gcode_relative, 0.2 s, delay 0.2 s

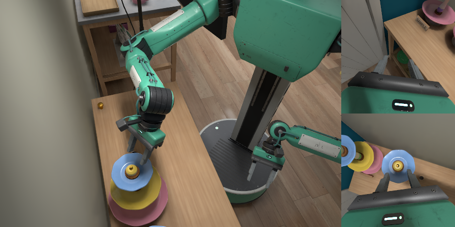R 713 -145 343, 42 -7 -90, -12 -99 2, 51. L 436 195 120, 70 17 -70, 23 -97 -1, 59. Base. Camera 956 170 1051, -48 -37 -79, -62 79 1

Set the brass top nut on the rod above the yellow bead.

T1 G91 G1 X-0.1 Y-0.1 Z5.4
T2 G91 G1 X-0.4 Y-0.4 Z5.2
